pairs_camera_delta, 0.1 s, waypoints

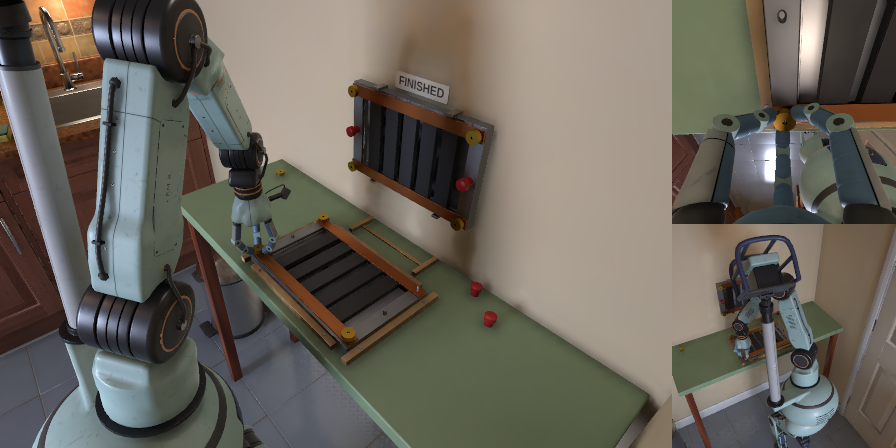R -185 54 999, 2 80 59, 13 59 -80, 19, tips 0 -17 146, 17 7 146, -15 7 145. Base. Camera 677, -2 -80 -59

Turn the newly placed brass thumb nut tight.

position x=+1 y=-1 z=-1 rotation rx=+0.1 ry=+0.1 rz=-0.2 grip=-14 thumb thumb_x=+0 thumb_y=+5 thumb_z=-2 index index_x=-7 index_y=-2 index_z=-3 middle middle_x=+5 middle_y=-4 middle_z=-2 | base forward=+0 left=+0 turn_left=+0.0
